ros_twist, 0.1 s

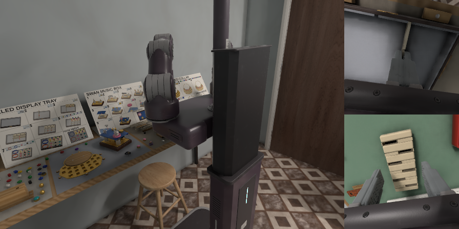R 365 -555 57, 0 0 -100, 6 100 0, 70. L 323 -46 28, 1 0 -100, -1 100 0, 3. Base. Camera -462 536 497, 74 -56 -36, -62 -78 -7

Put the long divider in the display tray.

right_twist: {linear: {x: 0.000, y: 0.000, z: 0.000}, angular: {x: 0.00, y: 0.00, z: 0.00}}
right_gripper: {position: 0.070}
left_twist: {linear: {x: 0.000, y: 0.000, z: 0.000}, angular: {x: 0.00, y: 0.00, z: 0.00}}
left_gripper: {position: 0.018}
cmd_vel: {linear: {x: 0.000, y: 0.000}, angular: {z: 0.00}}
